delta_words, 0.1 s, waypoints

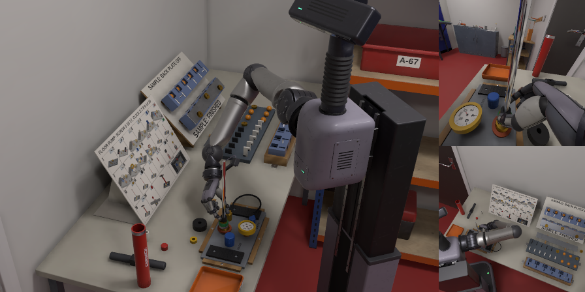R 14 1042 1261, 49 78 -38, -62 1 -78, 15, tips 13 20 105, 13 59 105, 6 36 62, -8 34 55. Base. Camera 1126, 0 53 85, 100 0 0

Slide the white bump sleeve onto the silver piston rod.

R left 1 up 1 near 1 tipaway 0 open 4t500498500i500502500m500500500r500500500 B500499500
